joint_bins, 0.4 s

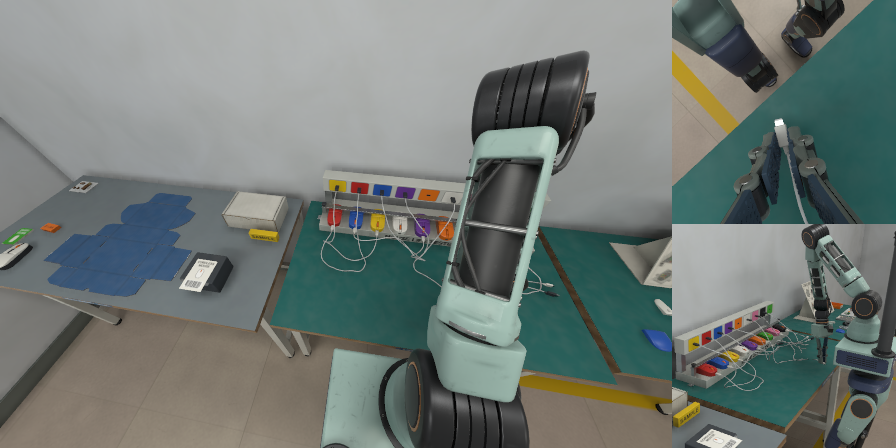R joints 2 42 -35 140 59 26 118, 232 -148 64, -15 9 -99, 47 88 1, 11. Torso joints 437. Base. Camera -4 146 769, 64 9 -76, 14 -99 0

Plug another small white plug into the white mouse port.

93 116 131 129 90 117 100 11 128 128 128 128
